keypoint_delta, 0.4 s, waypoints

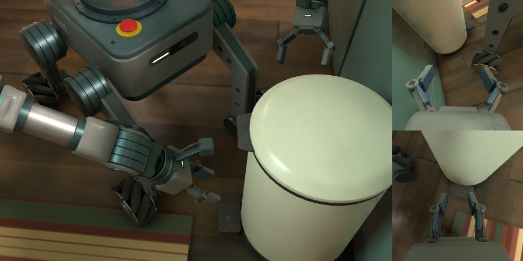R -1 754 405, 61 78 11, 18 0 -98, 45. L 225 720 707, -24 53 -81, -85 30 44, 96. Base. Camera 913, -3 81 59, 100 4 0

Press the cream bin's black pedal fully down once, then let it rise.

R461460503491501550508501450 L499501501501500499501499499 B500500501
